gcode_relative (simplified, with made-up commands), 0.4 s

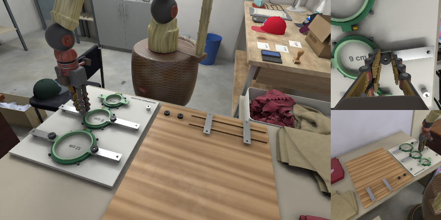R 555 0 61, 1 0 -100, 26 -96 0, 22. Base. Camera 832 615 559, -62 -45 -64, -61 79 4

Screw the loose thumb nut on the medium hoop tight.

G91 G1 X-0.6 Y0.4 Z-0.2 A0.2 B0.2 C-50.5 S12.5
